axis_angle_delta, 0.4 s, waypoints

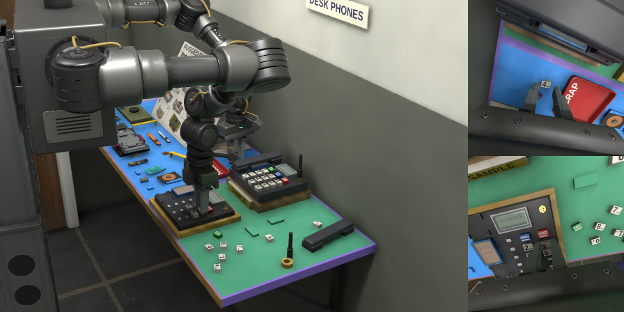R 340 -65 57, 0 0 -100, 19 -98 0, 19. L 519 204 42, 0 0 -100, -94 -34 0, 28. Base. Camera 27 -1367 881, 26 85 -45, 96 -30 0

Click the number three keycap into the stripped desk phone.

right position: -0.1 0.1 -1.3; gripper: 0.0
left position: 0.0 0.0 0.0
base: 0.0 0.0 0.0
